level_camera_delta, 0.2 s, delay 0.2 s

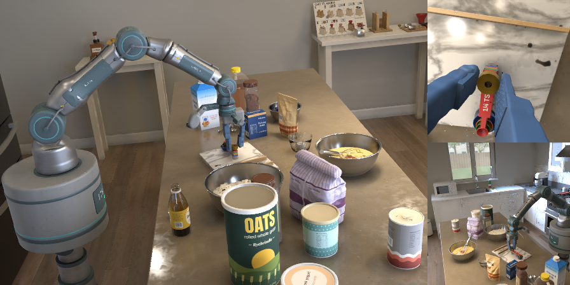R -9 785 1824, 0 100 -1, -98 0 -20, 26. Base. Camera 853, -4 39 92, 100 10 0

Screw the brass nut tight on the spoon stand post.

R503501511502603500490 B500500500
